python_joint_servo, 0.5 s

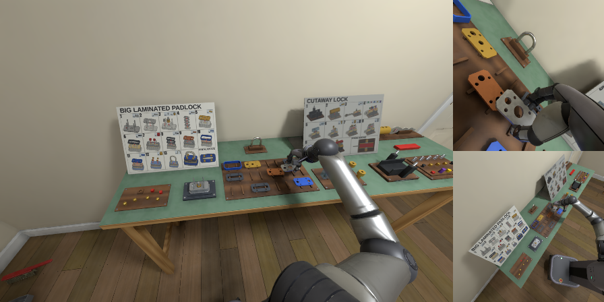R joints 148 119 56 100 -119 -76 9, 372 -547 55, 0 0 -100, 90 -43 0, 35, tips 13 17 104, 20 63 105, 6 64 105, -8 34 50. Torso joints 710. Base. Head -32 40. Camera 122 -48 543, 65 -41 -64, -53 -85 0
arm.servo_j([2.587, 2.077, 0.983, 1.742, -2.071, -1.334, 0.164])
arm.gripper.move(0.035)
arm.move_thumb(0.013, 0.017, 0.104)
arm.move_index(0.020, 0.063, 0.105)
arm.move_middle(0.006, 0.064, 0.105)
arm.move_ring(-0.008, 0.034, 0.050)
torso.move(0.710)
base.move(0.000, 0.000, 0.000)
head.move(-0.559, 0.697)

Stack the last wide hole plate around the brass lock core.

arm.servo_j([2.624, 1.899, 0.761, 2.080, -2.143, -1.399, 0.700])
arm.gripper.move(0.020)
arm.move_thumb(0.015, 0.038, 0.098)
arm.move_index(0.019, 0.051, 0.103)
arm.move_middle(0.005, 0.053, 0.102)
arm.move_ring(-0.008, 0.036, 0.047)
head.move(-0.556, 0.697)
